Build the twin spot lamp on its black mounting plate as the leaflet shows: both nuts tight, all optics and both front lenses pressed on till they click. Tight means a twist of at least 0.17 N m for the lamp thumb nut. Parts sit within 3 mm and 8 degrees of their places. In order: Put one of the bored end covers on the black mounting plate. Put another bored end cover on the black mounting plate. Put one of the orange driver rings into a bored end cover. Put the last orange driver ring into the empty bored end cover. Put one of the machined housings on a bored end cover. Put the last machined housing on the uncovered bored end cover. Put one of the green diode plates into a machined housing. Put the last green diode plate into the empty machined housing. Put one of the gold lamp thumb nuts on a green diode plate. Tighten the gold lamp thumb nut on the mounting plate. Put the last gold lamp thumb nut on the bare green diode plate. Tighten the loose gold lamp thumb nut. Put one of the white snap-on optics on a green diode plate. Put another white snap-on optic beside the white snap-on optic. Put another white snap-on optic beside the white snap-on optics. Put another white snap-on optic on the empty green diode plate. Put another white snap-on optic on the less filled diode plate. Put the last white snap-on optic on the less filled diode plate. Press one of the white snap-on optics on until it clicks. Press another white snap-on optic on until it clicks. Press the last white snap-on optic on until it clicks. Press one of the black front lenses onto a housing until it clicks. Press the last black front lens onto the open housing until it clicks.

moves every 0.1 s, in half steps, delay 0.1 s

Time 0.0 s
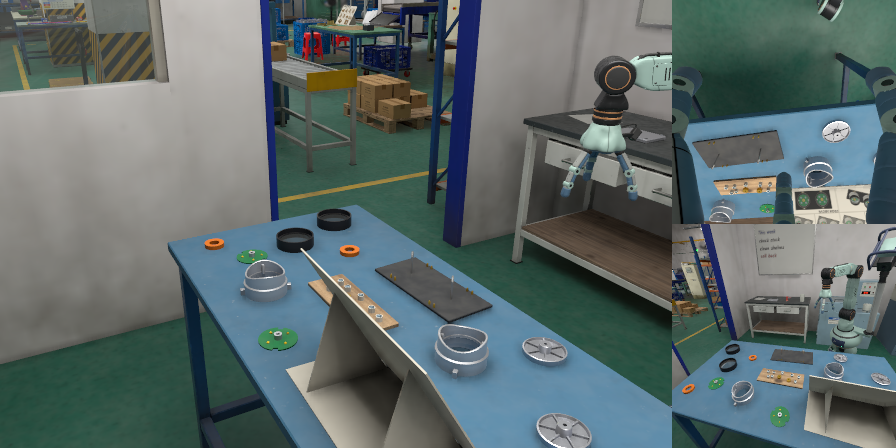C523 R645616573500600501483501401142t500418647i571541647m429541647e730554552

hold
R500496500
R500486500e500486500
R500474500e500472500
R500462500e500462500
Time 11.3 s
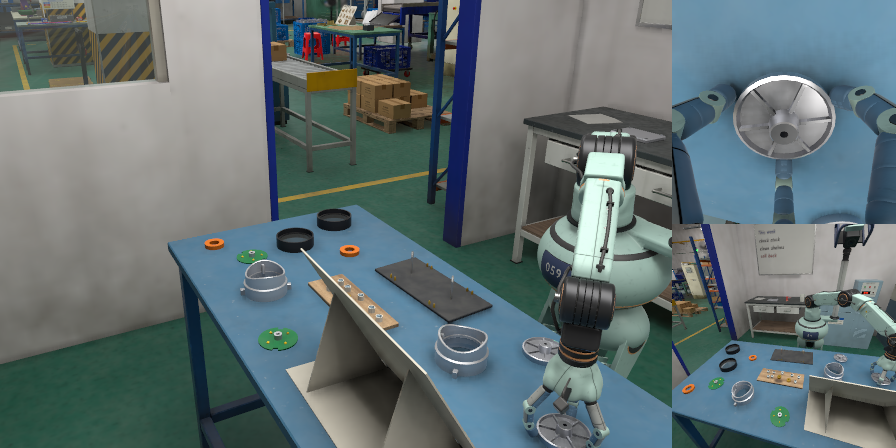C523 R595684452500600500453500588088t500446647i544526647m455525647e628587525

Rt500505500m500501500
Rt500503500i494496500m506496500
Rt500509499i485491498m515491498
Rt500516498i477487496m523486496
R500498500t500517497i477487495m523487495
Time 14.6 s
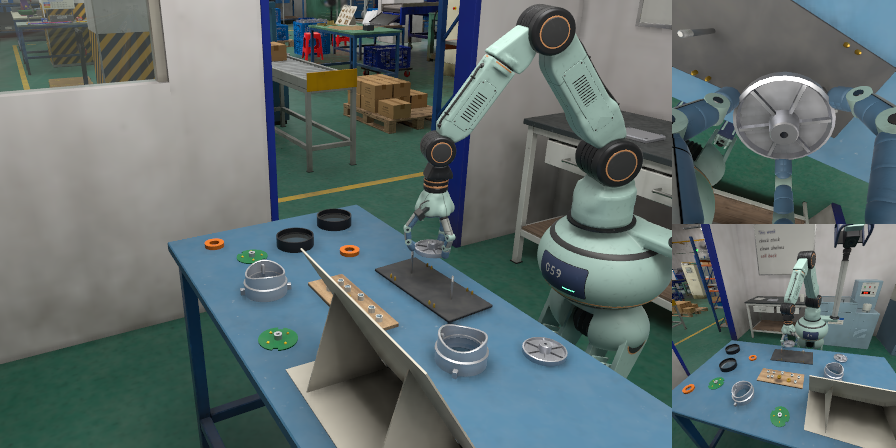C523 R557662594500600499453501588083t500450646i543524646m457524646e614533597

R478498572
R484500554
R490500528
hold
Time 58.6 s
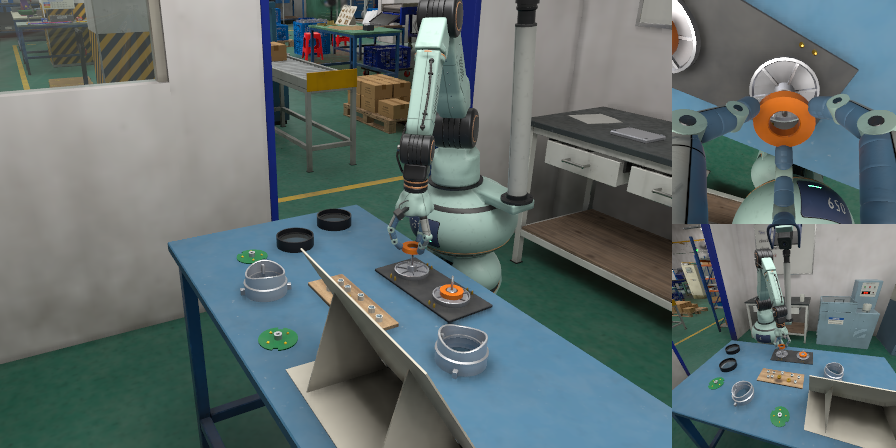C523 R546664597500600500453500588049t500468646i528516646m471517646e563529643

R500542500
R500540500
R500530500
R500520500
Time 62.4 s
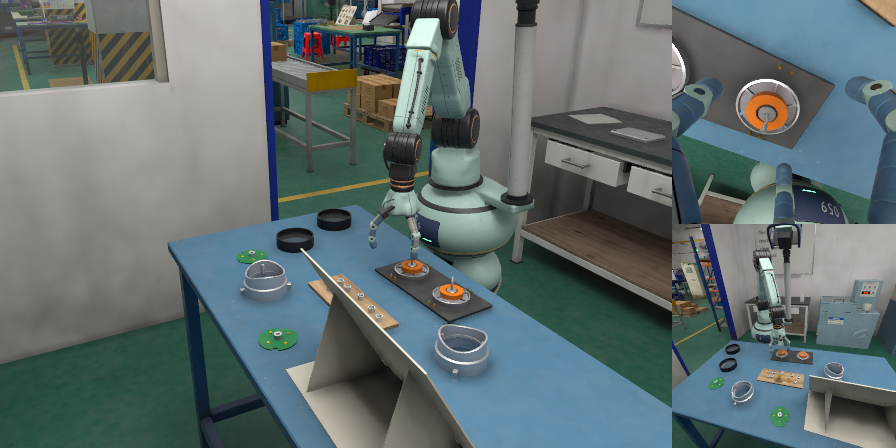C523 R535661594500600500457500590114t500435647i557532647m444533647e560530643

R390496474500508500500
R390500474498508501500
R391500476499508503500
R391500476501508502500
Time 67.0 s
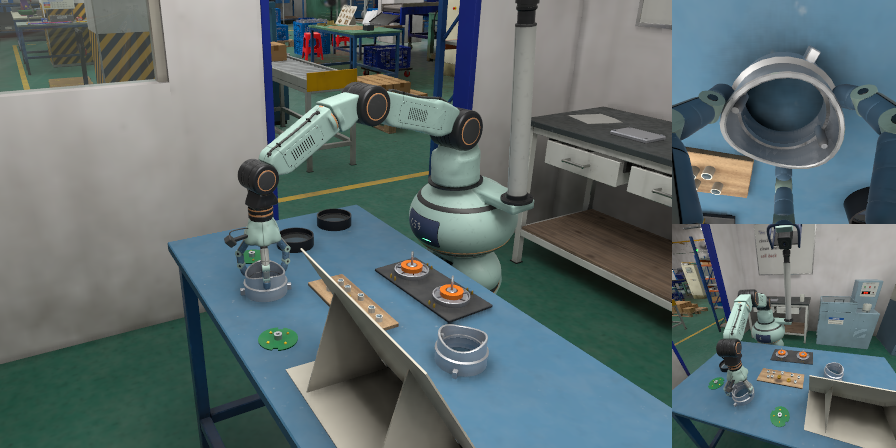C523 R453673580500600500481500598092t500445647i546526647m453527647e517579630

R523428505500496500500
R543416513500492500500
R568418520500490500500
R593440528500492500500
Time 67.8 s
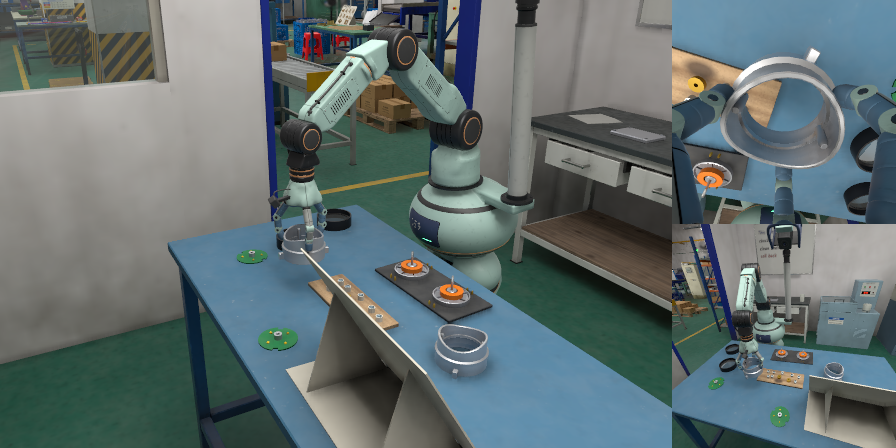C523 R480653587499600500471500596092t500445647i546526647m453527647e536546639

R616498536501492497500
R618498535501492497500
R617498534502490499500
R617498534502490499500
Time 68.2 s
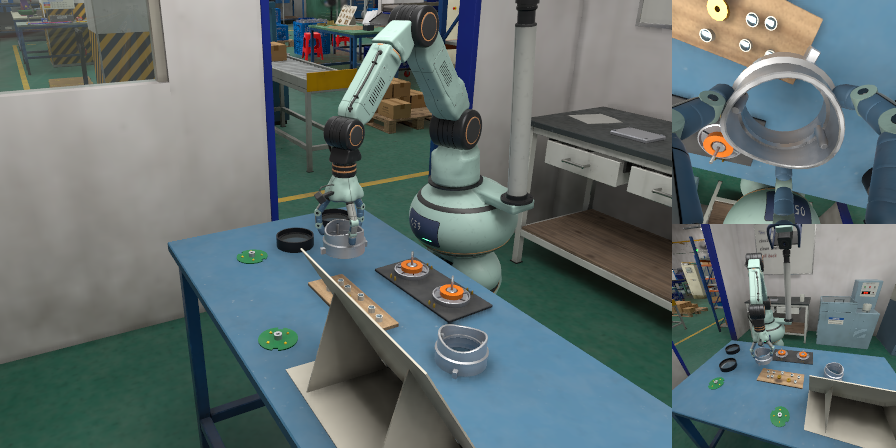C523 R505653595499600500465500594092t500445647i546527646m453527647e549534646

R615498535501492497500
R615498535501492497500
R612498534501492497500
R602498531501492497500
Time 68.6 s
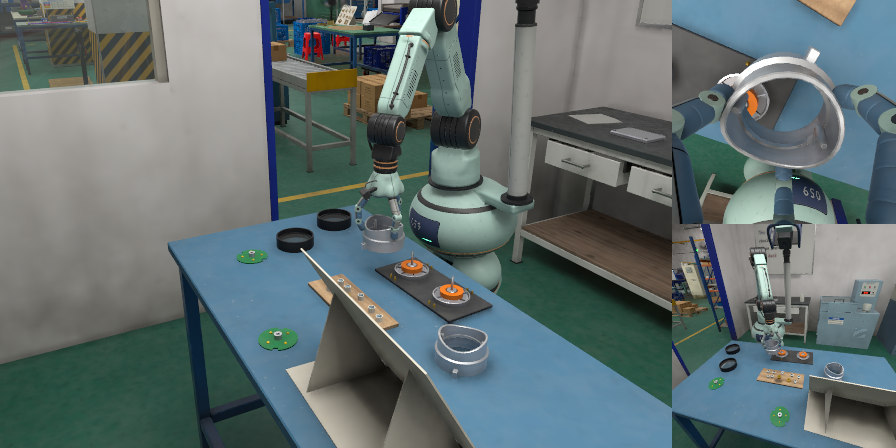C523 R534653603499600500458500591092t500445647i546527646m453527647e564524654

R588498527501492497500
R571498520502494499500
R552498515
R527498508499498498500i471482494
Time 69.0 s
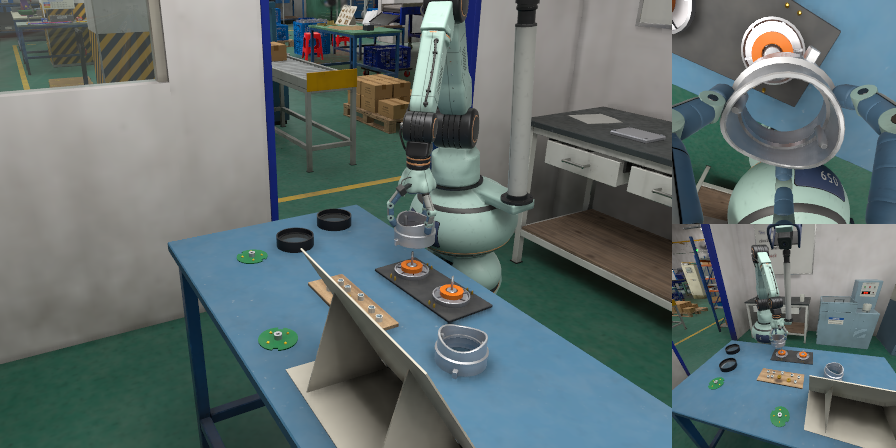C523 R550653608499600500453500588092t500445647i546527646m453527647e570522658

hold
hold
hold
R492498486
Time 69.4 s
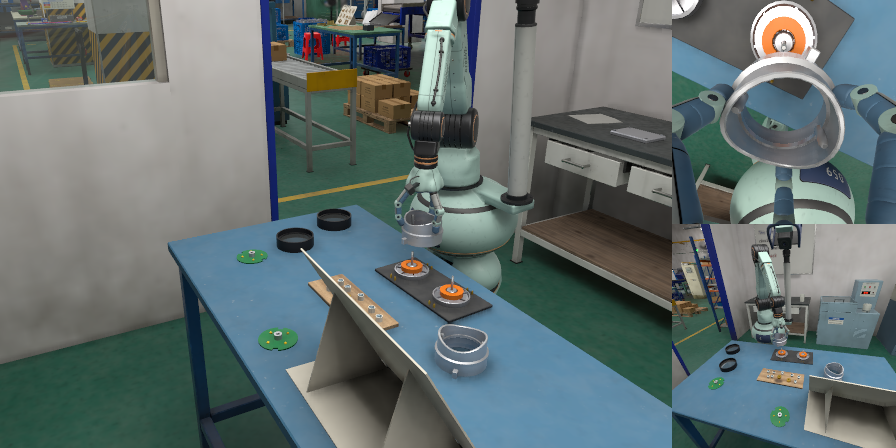C523 R554653609500600500453500588092t500445647i546526647m453527647e571521660

R484498470
R476500461
R474502457500502500500
R477502462500502500500
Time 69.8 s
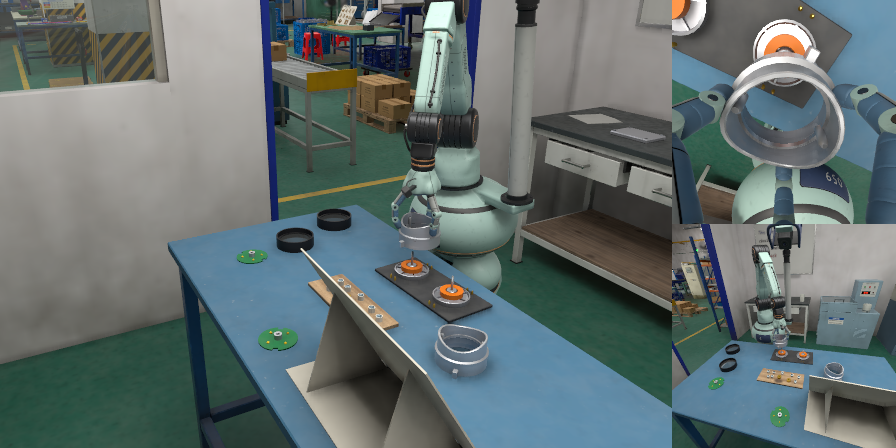C523 R551653604500600500453500588092t500445647i546526647m453527647e569523656

R482504471
R489508483
R495514491
R499530498
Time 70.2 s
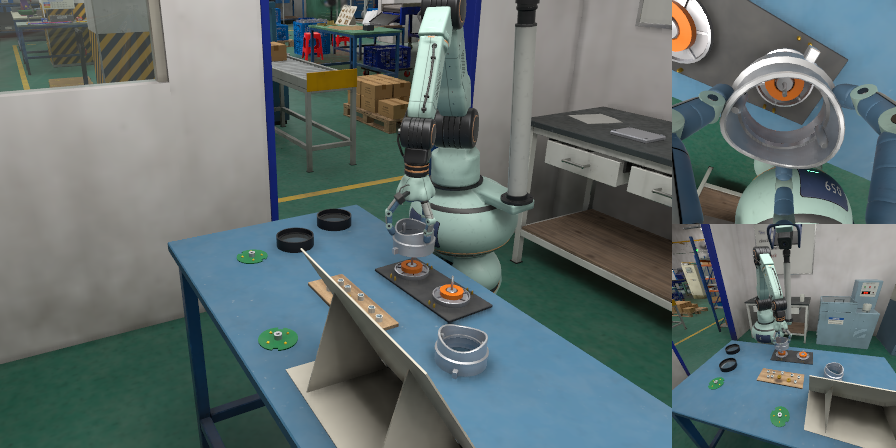C523 R546654597500600500453500588092t500445647i546526647m453527647e566525650

R500544500
R500552500
R500550500
R500536500
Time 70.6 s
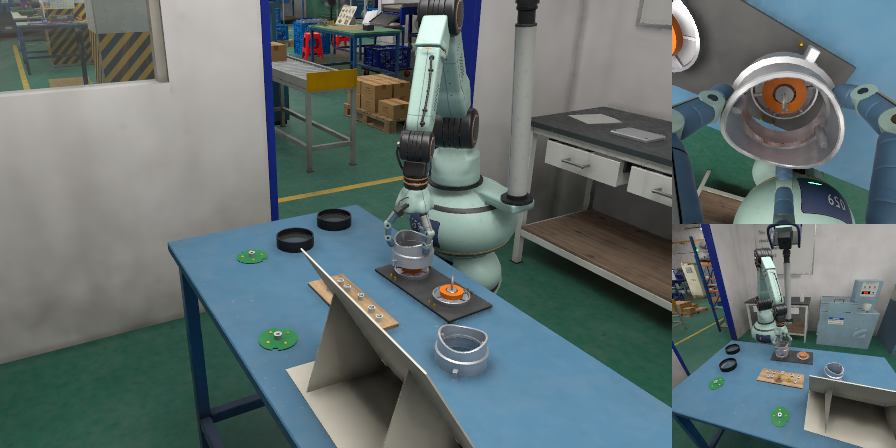C523 R546663597500600500453500588092t500445647i546526647m453527647e564529643

R501522502
R501514502
R500512500
R500512500
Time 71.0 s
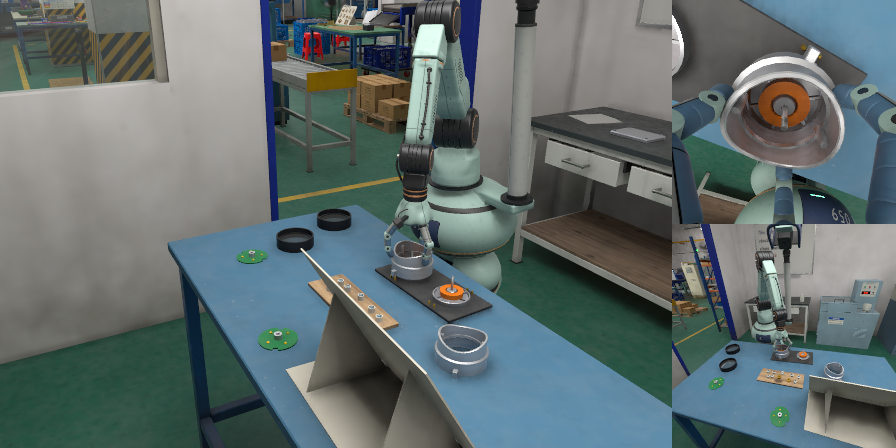C523 R546670597500600500453500588092t500445647i546526647m453527647e561532639

R500510500
R500504500
hold
hold
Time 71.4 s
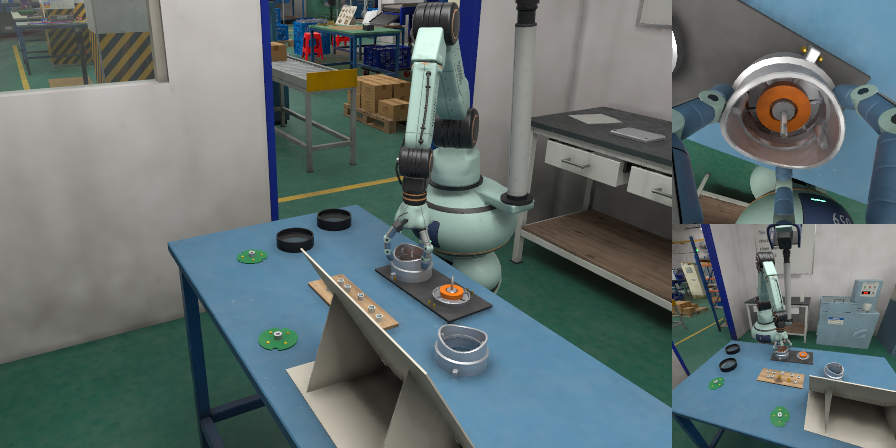C523 R546672597500600500453500589092t500445647i546526647m453527647e561533637

R500502500t500512500i485491499m515491499
Rt500499500i500500501m500500501
Rt500498500i502501500m498501500
Rt500496500i503502500m497502500
Rt500490500i509505500m492505500
Rt500488500i511507500m489507500
Rt500492500i508505500m492505500
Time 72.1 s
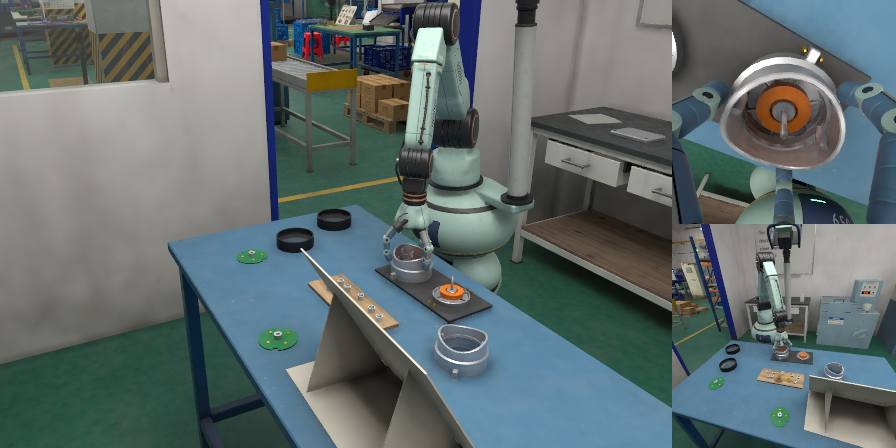C523 R546672597500600500453500588111t500435647i555531647m445532647e561533637

hold
hold
hold
hold
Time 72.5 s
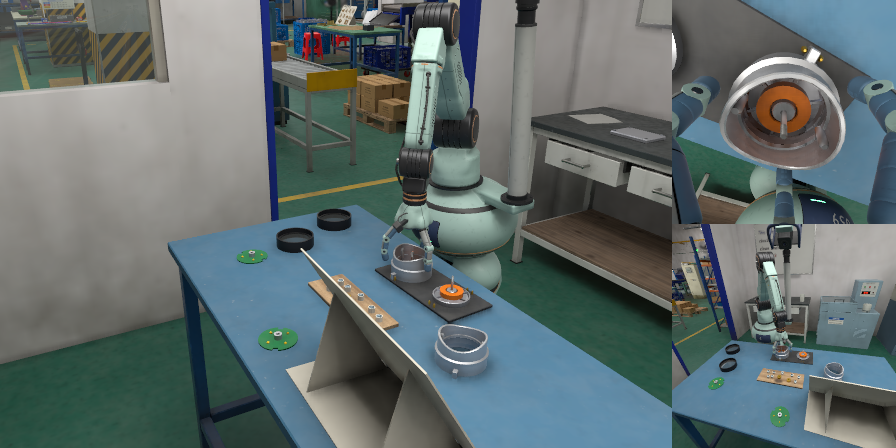C523 R546672597500600500453500588119t500433647i558534647m441534647e561533637

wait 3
R500494500
R500486500
R502474499
R502464499
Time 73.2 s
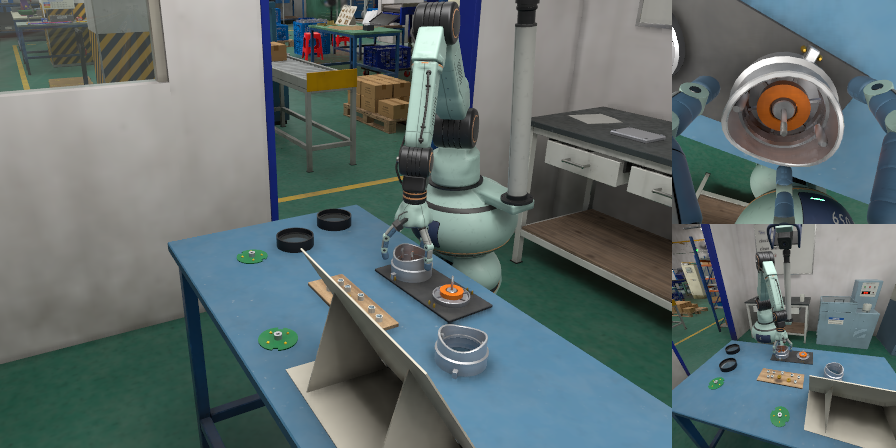C523 R546671597500600500453500588119t500432647i558534647m441534647e561533638

R500464479500496500500
R501472444500488500500
R503478414500480500500
R502482396500476500500
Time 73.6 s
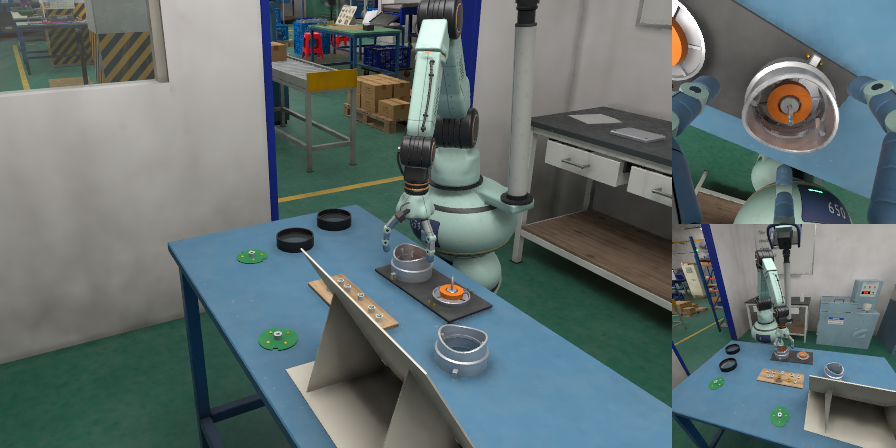C523 R546664592500600500450500586119t500432647i558534647m441534647e563531641

R503486389500476500500
R504490388500476500500
R503494386499476498500
R503500386497474499500
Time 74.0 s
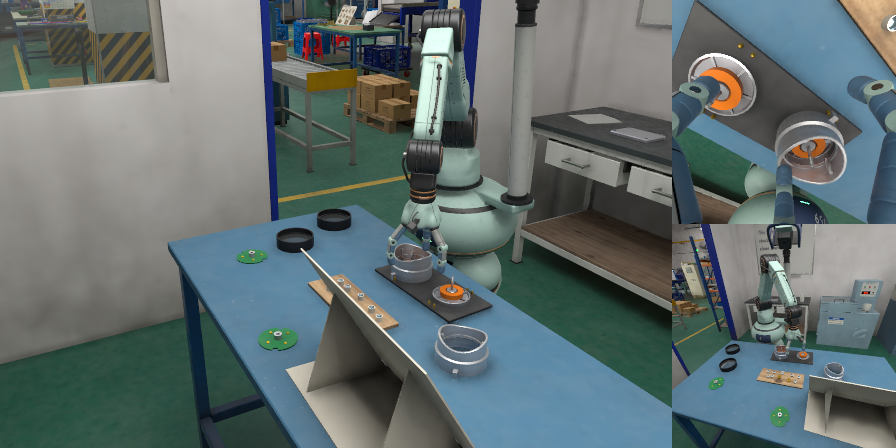C523 R547660568500600501435499576119t500432647i558534647m441534647e564538629

R503502386498474501500
R503500386498474501500
R502500387497476499500
R503500389497476499500
